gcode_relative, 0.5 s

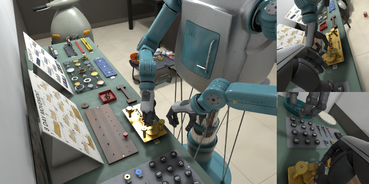R 372 66 80, -9 15 -98, 69 72 5, 2, tips 18 35 106, 18 59 108, 6 44 66. L 321 193 150, 0 0 -100, -46 89 0, 30, tips 15 -24 124, 24 -69 125, 6 -69 125. Base. Camera 692 640 717, -34 -73 -59, -89 45 -4

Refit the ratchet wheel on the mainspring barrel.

T1 G91 G1 X-0.1 Y0.0 Z-11.3 A0.0 B0.0 C0.0 S0.0
T2 G91 G1 X0.0 Y0.0 Z0.0 A0.0 B0.0 C0.0 S29.9
